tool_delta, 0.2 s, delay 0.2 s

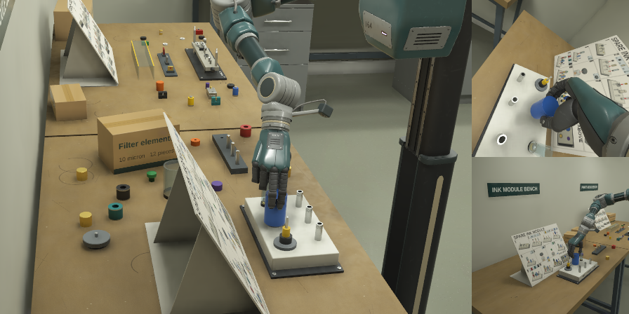R 118 701 1294, -1 100 1, -9 1 -100, 42, tips 15 20 125, 24 76 126, 6 77 126, -10 40 66, -21 39 59. Base. Camera 803, 2 43 90, 100 -5 0

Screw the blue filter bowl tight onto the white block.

R500501498499501490482t501518496i499490498m500490497r500500497l501500497
